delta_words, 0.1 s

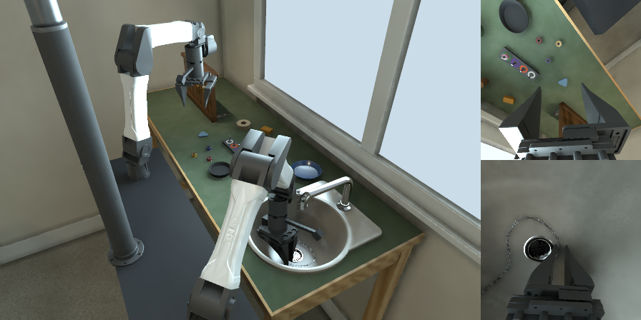R 125 814 620, 1 97 -23, -71 -16 -69, 16. L -175 537 1088, -1 100 0, -99 -1 17, 75. Camera 1538, -1 59 81, 100 2 0

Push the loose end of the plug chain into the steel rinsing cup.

R right 1 down 4 away 1 ccw 1 close 5 L right 0 tipaway 0
